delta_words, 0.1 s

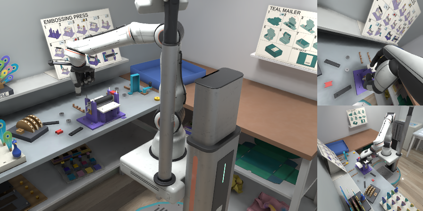R -368 711 1500, 2 100 1, -11 -1 99, 16, tips 24 40 154, 25 92 156, 9 62 105, -14 57 94, -30 56 84. Base. Camera 889, 1 46 89, 100 -2 0

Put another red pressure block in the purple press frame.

R left 31 down 27 near 27 tipnear 1 ccw 13 tipleft 1 open 1t500500500i499499500m500500500r500500500l500500500 B500500500
